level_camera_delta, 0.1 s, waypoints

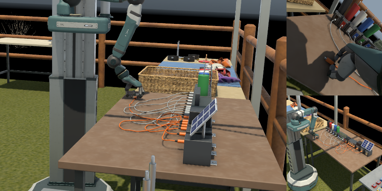R -25 493 2227, 2 100 10, 98 0 -17, 11, tips 17 29 106, 17 65 108, 7 44 74. Base. Camera 498, 1 21 98, 100 -4 0

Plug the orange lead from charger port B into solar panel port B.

R500504503498500501501t500500500i500501500m500500500 B500500500
